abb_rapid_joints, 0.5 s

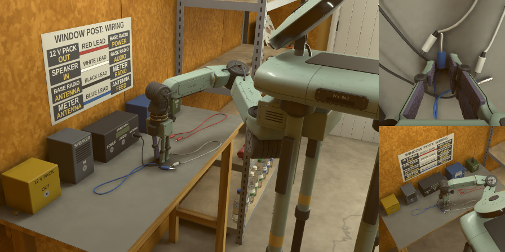R joints 50 110 -80 125 -68 89 168, 587 96 872, 0 -5 -100, -100 4 0, 25. Torso joints 576. Base. Camera -191 1105 1531, 50 -77 -39, -83 -55 3
MoveAbsJ [49.9,110.5,-79.7,124.8,-68.1,89.0,168.3], vmax, fine, tool0;
g_MoveTo 24.5;
Set_torso [575.7];
Set_base [0.0,0.0,0.0];

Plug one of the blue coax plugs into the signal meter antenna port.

MoveAbsJ [50.0,110.4,-79.9,124.9,-68.3,88.9,168.2], vmax, fine, tool0;
g_MoveTo 7.9;
